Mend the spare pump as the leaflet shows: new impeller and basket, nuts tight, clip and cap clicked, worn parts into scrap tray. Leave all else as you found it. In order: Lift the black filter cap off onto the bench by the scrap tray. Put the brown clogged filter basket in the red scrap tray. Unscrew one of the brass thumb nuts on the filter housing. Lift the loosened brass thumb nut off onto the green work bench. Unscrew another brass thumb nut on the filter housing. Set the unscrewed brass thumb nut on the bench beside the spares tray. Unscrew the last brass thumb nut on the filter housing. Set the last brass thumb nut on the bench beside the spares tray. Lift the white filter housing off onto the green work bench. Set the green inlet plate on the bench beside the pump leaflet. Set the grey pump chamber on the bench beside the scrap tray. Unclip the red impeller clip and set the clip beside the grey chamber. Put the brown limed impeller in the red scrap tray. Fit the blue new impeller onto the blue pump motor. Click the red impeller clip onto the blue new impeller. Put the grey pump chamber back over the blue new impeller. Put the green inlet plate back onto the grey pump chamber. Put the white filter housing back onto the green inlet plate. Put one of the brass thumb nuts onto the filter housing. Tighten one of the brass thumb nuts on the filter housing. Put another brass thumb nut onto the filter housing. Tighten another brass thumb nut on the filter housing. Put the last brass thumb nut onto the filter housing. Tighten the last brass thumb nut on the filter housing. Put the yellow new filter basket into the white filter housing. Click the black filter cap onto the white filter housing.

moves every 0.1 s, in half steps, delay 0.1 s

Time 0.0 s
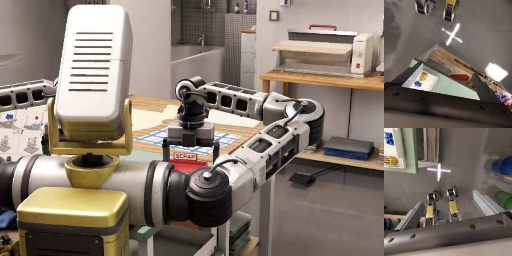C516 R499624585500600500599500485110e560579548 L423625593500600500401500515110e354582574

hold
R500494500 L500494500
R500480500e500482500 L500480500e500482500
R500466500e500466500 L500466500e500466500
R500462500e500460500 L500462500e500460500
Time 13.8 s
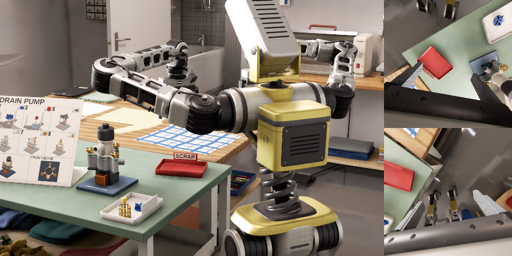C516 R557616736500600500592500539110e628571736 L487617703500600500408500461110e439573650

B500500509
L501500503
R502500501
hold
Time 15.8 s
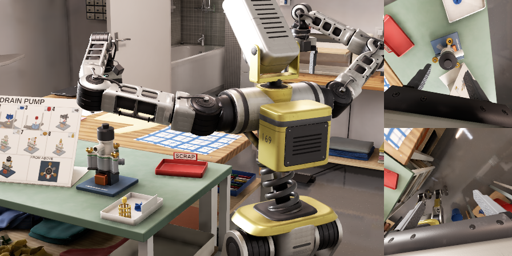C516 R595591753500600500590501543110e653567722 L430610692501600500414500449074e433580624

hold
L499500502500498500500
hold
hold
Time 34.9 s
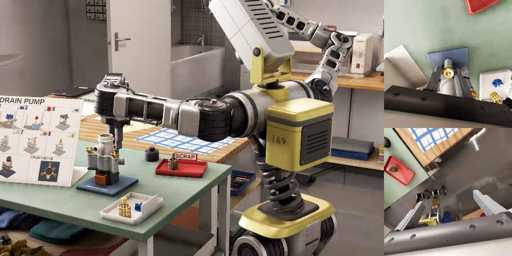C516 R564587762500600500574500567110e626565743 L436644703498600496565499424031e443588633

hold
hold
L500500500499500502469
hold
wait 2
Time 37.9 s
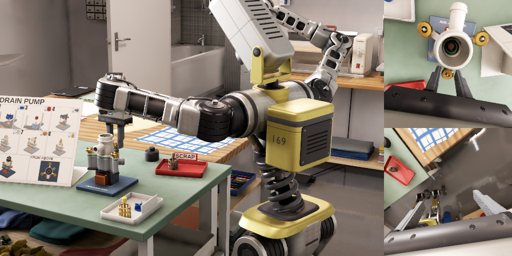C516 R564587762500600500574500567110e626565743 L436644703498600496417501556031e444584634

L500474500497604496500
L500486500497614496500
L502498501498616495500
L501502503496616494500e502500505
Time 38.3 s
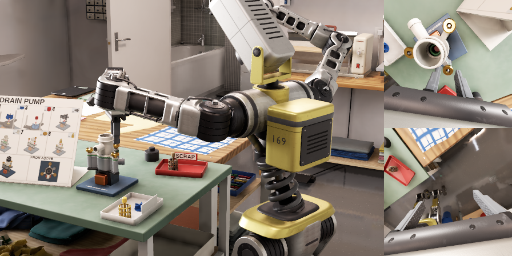C516 R564587762500600500574500567110e626565743 L436639704497600496469503595031e444583634

L501500503496616494500
L501498503498616495500
L500502500498616495500
L500500500497616496500
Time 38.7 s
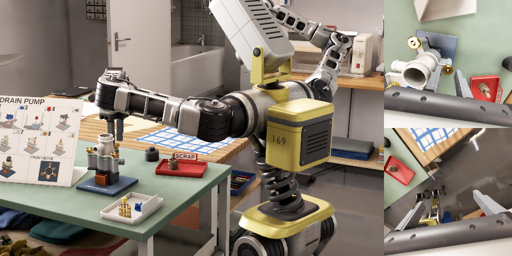C516 R564587762500600500574500567110e626565743 L437639704498600496562505578031e444584634

L500500500497616496500
L500500500498616495500
L500500500498616495500
L500500500498616495500
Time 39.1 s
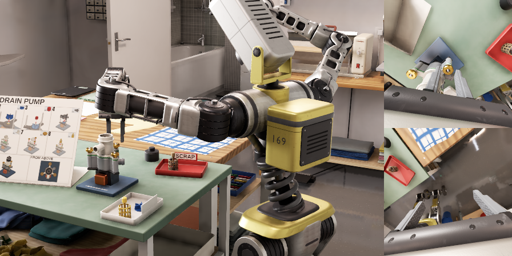C516 R564587762500600500574500567110e626565743 L436639704498600496600502502031e444585634

L500500500498616495500
L498500499497616496500e500496500
L498500499495616496500
L500500500496616494500
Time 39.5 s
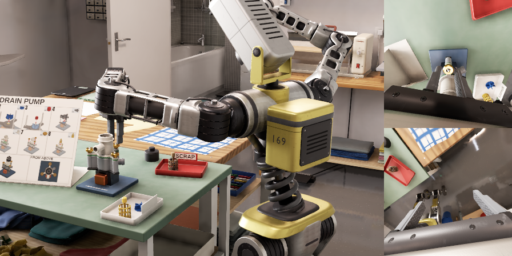C516 R564587762500600500574500567110e626565743 L436640704497600496573499432031e444586634

L502500501498616495500
L500500500498616495500
L500500500496616494500
L500500500497616496500
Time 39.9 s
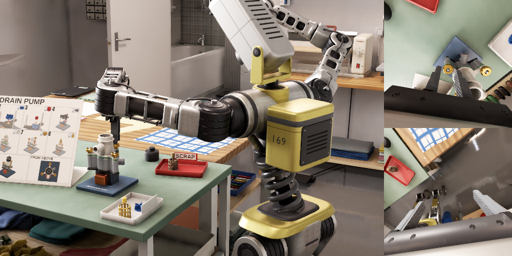C516 R564587762500600500574500567110e626565743 L436639704498600496483496401031e444587634

L501500498497616496500
L497500496498616495500
L497510496498602495500
L498526499497580496500
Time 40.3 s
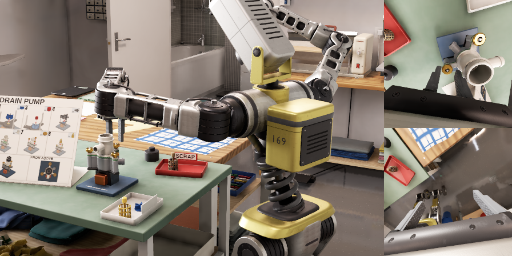C516 R564587762500600500574500567110e626565743 L436640703498600496414496449031e443588634

L502526501498552499500
L499520502498522499500
hold
hold
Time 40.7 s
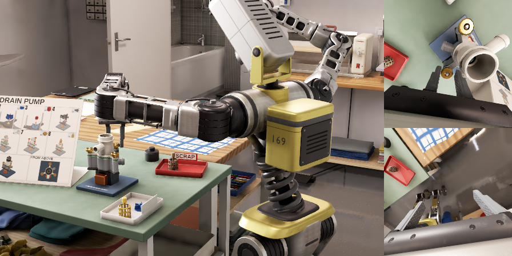C516 R564587762500600500574500567110e626565743 L436644704498600496402497478031e443590634

hold
L500500500500500500469
hold
hold
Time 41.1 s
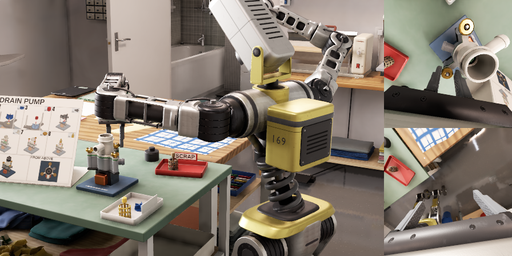C516 R564587762500600500574500567110e626565743 L437644704498600496402497479023e443590634

hold
L496500498501474503500
L498500499503428504500e499494497
L499500497502398505500
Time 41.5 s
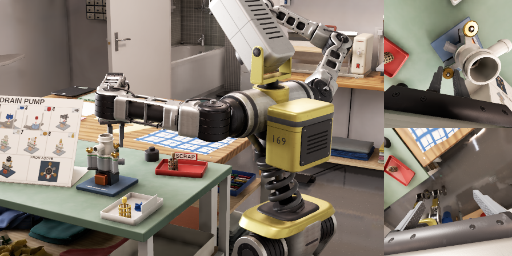C516 R564587762500600500574500567110e626565743 L437644704498600496407497464023e443590634

L499500497501388507500
L497500496501388507500
L497500496501388507500
L497500496501386507500
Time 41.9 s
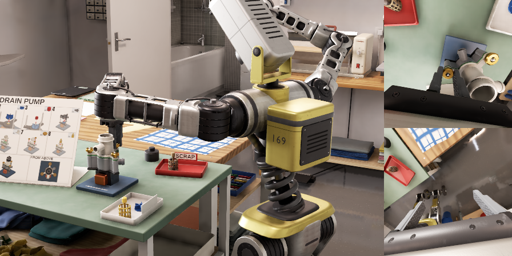C516 R564587762500600500574500567110e626565743 L437644704499600497463497407023e443589633

L497500496499386506500e502490505
L497500496499388506500
L497500496499388506500
L497500496499386506500
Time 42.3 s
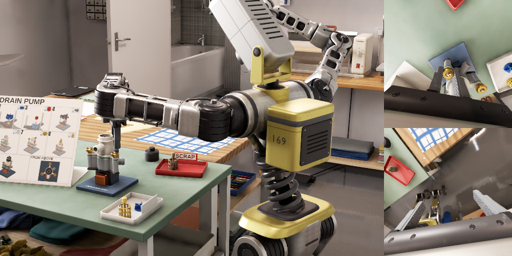C516 R565587762500600500574500567110e626565743 L437644704498600497545498411023e443588633

L497500496500386504500
L497500496502388505500
L497500496501388507500
L497500496501386507500
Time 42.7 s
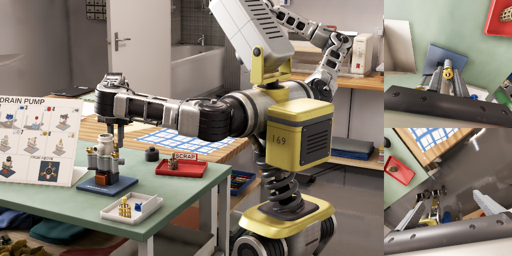C516 R564587762500600500574500567110e626565743 L437644704499600497597500475023e443588634

L497500496501386507500e501490498
L497500496501388507500
L497500496501388507500
L497500496500386509500
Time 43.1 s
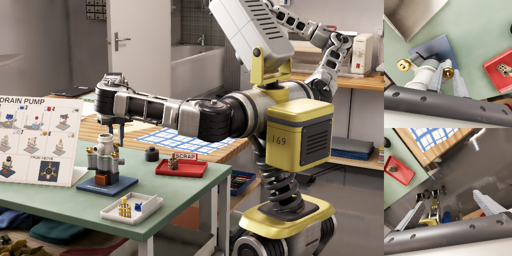C516 R564587762500600500574500567110e626565743 L437644704499600497583502555023e443587633

L497500496498386508500
L497500496499388506500
L499500497499388506500
L499500497499386506500
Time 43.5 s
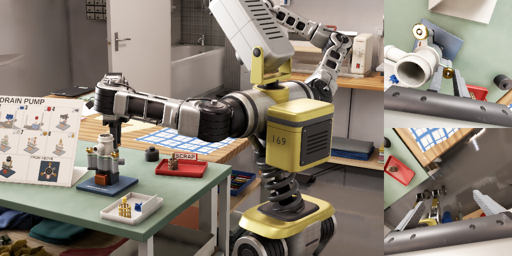C516 R564587762500600500574500567110e626565743 L437644704499600497513503599023e443587633

L499500497499386506500e503488504
L499500497499388506500
L499500497499388506500
L499500497500414504500
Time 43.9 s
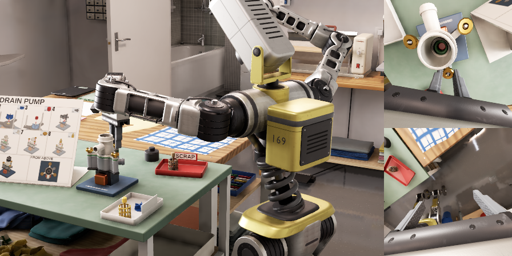C516 R564587762500600500574500567110e626565743 L437644704498600497434501575023e444585633

L499500497501458503500
L499500497500488500510
L499500497500500500508
hold
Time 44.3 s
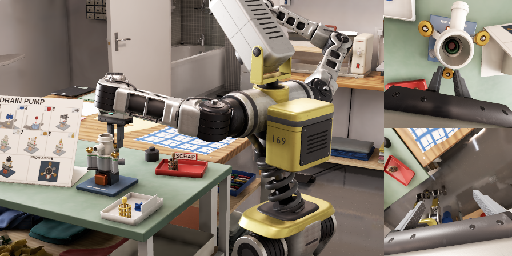C516 R564587762500600500574500567110e626565743 L436644703498600496415501553033e444585634

hold
L499490502500526500500
L500474500499572497500
L500472500497606496500
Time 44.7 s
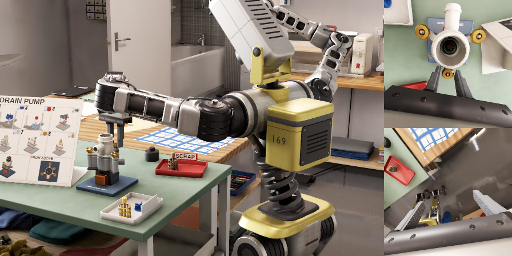C516 R564587762500600500574500567110e626565743 L436642703498600496424501565031e444584633

L500486500497616496500
L501498503498616495500
L501502503496616494500
L501500503497616496500
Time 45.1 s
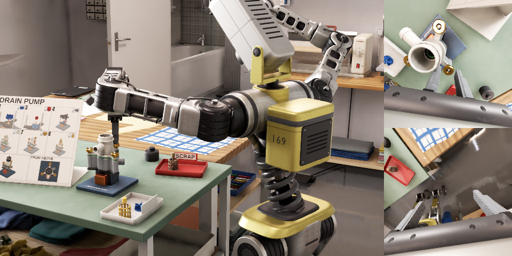C516 R564587762500600500574500567110e626565743 L436639704498600496501504600031e444584633

L502500501497616496500e501498503
L500500500498616495500
L500500500498616495500
L500500500498616495500
